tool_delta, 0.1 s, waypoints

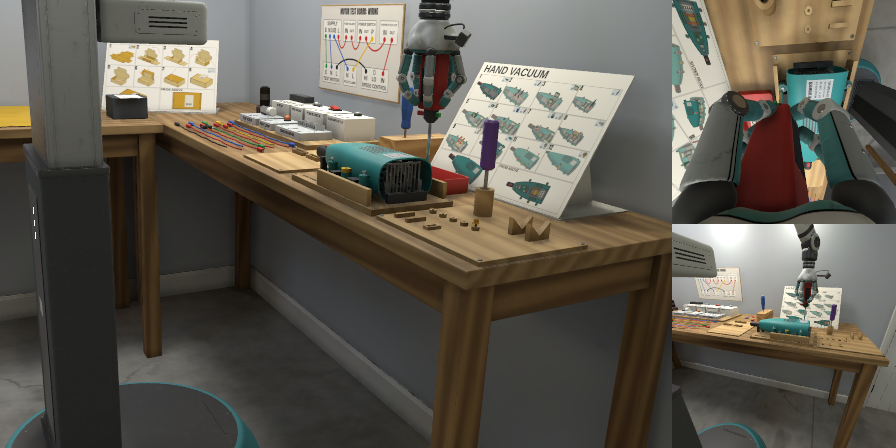R 185 126 1365, 1 100 0, -88 1 48, 38, tips 0 -29 145, 22 -6 145, 12 23 145, -20 18 145, -29 -13 146. Base. Camera 1179, 1 27 96, 100 -4 0

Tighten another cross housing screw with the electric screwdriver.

R501500498500500500486t499543466i452504454m481460465r530462457l553523442 B500500500
